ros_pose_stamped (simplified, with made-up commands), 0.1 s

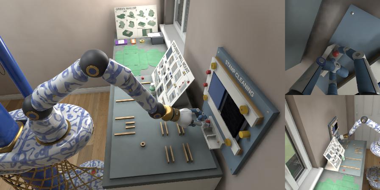R 775 -37 123, 90 -3 -44, 44 0 90, 36, tips 0 28 102, 22 13 149, -21 12 149. Base. Camera 470 -552 801, 3 74 -67, 100 -8 -4
pose: {position: {x: 0.7746, y: -0.0371, z: 0.1228}, orientation: {x: 0.604, y: 0.595, z: 0.368, w: 0.383}}
gripper: {position: 0.0358}
thumb: {thumb_x: 0.0000, thumb_y: 0.0279, thumb_z: 0.1022}
index: {index_x: 0.0223, index_y: 0.0127, index_z: 0.1489}
middle: {middle_x: -0.0207, middle_y: 0.0123, middle_z: 0.1489}
base: {forward: 0.0000, left: 0.0000, turn_left: 0.000}

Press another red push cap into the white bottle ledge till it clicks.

pose: {position: {x: 0.7673, y: -0.0372, z: 0.1239}, orientation: {x: 0.597, y: 0.597, z: 0.374, w: 0.384}}
gripper: {position: 0.0366}
thumb: {thumb_x: 0.0000, thumb_y: 0.0279, thumb_z: 0.1013}
index: {index_x: 0.0231, index_y: 0.0132, index_z: 0.1478}
middle: {middle_x: -0.0222, middle_y: 0.0128, middle_z: 0.1469}
base: {forward: 0.0000, left: 0.0001, turn_left: 0.000}
